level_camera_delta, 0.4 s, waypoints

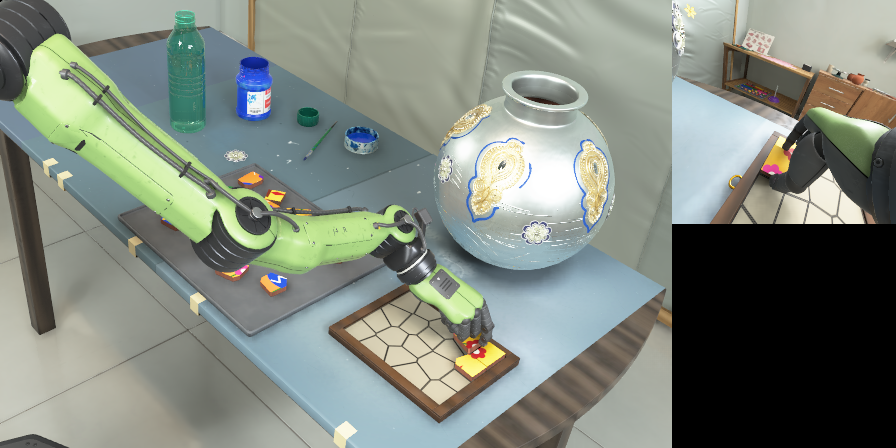R 283 895 983, 32 94 9, 72 -18 -67, 26, tips 15 19 125, 15 75 125, 6 45 63, -10 43 55. Base. Camera 932, 5 58 81, 100 -8 0

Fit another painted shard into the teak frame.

R501500500500500500506t500495500i500504500m500500501r500500500 B500500500
